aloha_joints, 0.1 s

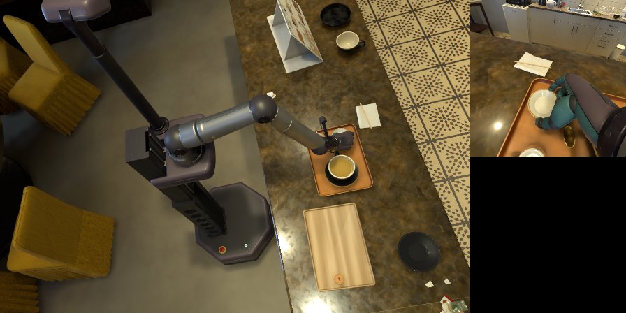R joints 3 73 -5 75 109 29 -89, 703 53 20, 3 50 -87, 100 -8 0, 43, tips 15 6 124, 15 83 125, 6 45 63, -11 42 56, -22 42 51. Torso joints 973. Base. Camera 440 -691 1532, -14 44 -89, 97 -13 -21
[0.044, 1.279, -0.094, 1.301, 1.908, 0.504, -1.547, 0.45, 0.015, 0.006, 0.124, 0.015, 0.083, 0.125, 0.006, 0.045, 0.063, -0.011, 0.042, 0.056, -0.022, 0.042, 0.051, 0.973, 0.000, 0.000, 0.000]

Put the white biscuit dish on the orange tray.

[0.043, 1.279, -0.094, 1.301, 1.909, 0.504, -1.548, 0.45, 0.014, 0.004, 0.124, 0.015, 0.084, 0.125, 0.006, 0.045, 0.063, -0.011, 0.042, 0.056, -0.021, 0.041, 0.052, 0.973, 0.000, 0.000, 0.000]
